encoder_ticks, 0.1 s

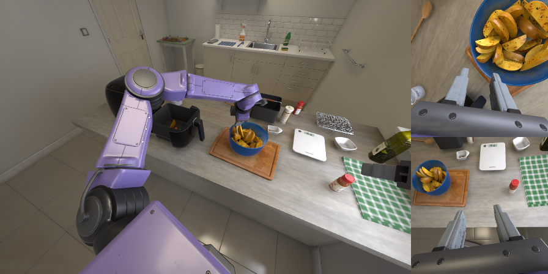R joints 106 63 109 125 58 99 12, 481 -167 370, 60 24 -76, 37 -93 0, 50. L joints 124 35 51 87 68 82 -26, 638 262 209, 38 25 -89, -68 -58 -45, 39. Torso joints 827. Base. Head 38 46. Camera 113 50 644, 54 43 -72, 62 -78 0
3252,2766,3284,3470,2704,3175,2189,50,3458,2445,2623,3041,2823,2978,1753,39,827,0,0,2048,2484,2571

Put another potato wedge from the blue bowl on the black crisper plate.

3251,2766,3284,3470,2705,3175,2189,50,3424,2424,2634,2975,2879,2967,1583,39,827,0,0,2048,2483,2571
